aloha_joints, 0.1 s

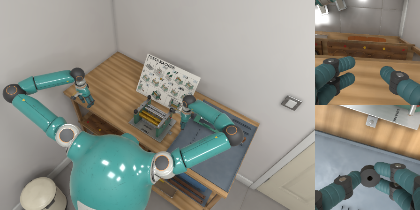R joints 118 83 -104 119 -74 74 -128, 405 -265 141, 1 0 -100, 100 4 1, 14, tips 0 -15 145, 12 16 146, -12 16 147. L joints 127 103 -103 128 -69 86 120, 332 330 199, 0 -1 -100, 29 96 -1, 31, tips 0 25 146, 12 -23 146, -12 -23 147. Torso joints 470. Base. Camera -371 -264 1249, 62 13 -78, 29 -96 6
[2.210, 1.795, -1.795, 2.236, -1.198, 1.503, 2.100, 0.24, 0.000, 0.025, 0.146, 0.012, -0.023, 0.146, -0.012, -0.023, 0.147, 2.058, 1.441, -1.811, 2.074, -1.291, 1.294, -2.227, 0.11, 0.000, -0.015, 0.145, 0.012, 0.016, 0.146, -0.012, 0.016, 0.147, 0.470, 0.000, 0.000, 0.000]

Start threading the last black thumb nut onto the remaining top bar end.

[2.211, 1.796, -1.794, 2.237, -1.198, 1.504, 2.099, 0.24, 0.000, 0.024, 0.146, 0.012, -0.022, 0.146, -0.012, -0.024, 0.147, 2.087, 1.329, -1.754, 2.107, -1.258, 1.300, -2.500, 0.00, 0.000, -0.001, 0.139, 0.012, 0.005, 0.142, -0.012, 0.003, 0.142, 0.470, 0.000, 0.000, 0.000]
